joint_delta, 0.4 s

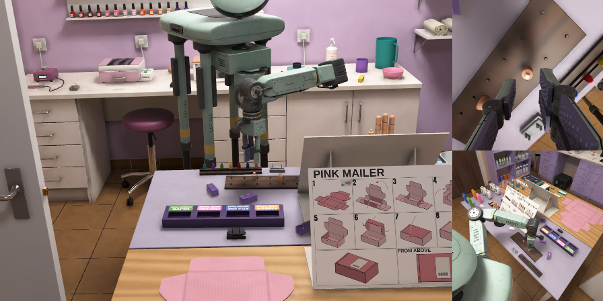R joints -34 109 78 126 68 88 -10, 532 -200 96, 0 1 -100, -100 -10 0, 27. Torso joints 600. Base. Camera 1973 -1147 830, -80 47 -38, 52 86 -4

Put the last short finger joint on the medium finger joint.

R505495518511519484486500 B500500500
